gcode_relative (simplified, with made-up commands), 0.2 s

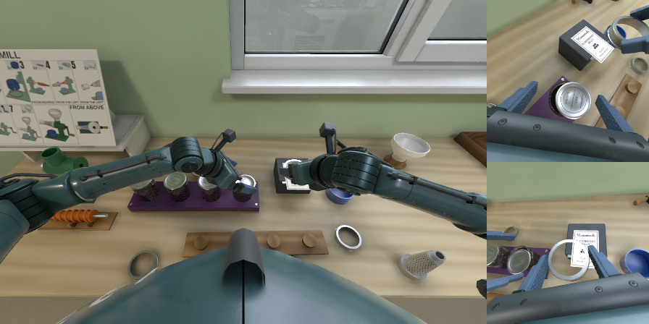R 446 -147 177, 67 18 -72, 26 -97 0, 72. L 456 4 128, 33 -55 -76, -86 -51 0, 107. Base. Head 0 47. Camera 109 0 562, 68 0 -73, 0 -100 0

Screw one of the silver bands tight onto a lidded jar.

T1 G91 G1 X0.0 Y0.0 Z0.0 A0.0 B0.0 C0.0 S61.8
T2 G91 G1 X-0.1 Y-1.2 Z-6.5
